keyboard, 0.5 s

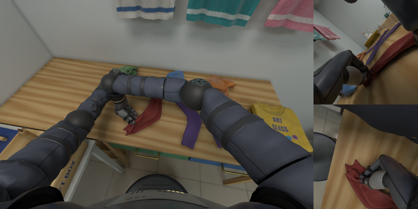R -117 553 294, 63 68 -37, -59 73 34, 0, tips 14 41 125, 23 50 125, 5 51 126, -13 47 122, -28 49 109. L -19 553 460, 61 79 0, -75 57 33, 0, tips 14 -41 125, 19 -53 126, 3 -48 126, -13 -47 122, -27 -49 109. Base. Head 0 54. Camera 1358, 0 81 58, 100 0 0

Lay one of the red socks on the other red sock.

R> z21 thumb -4 -48 16 index 3 36 8 middle 0 25 5 ring 0 17 0 little -1 22 1 L> z20 thumb -4 46 15 index 2 -35 9 middle 0 -25 5 ring 0 -17 0 little -1 -21 1
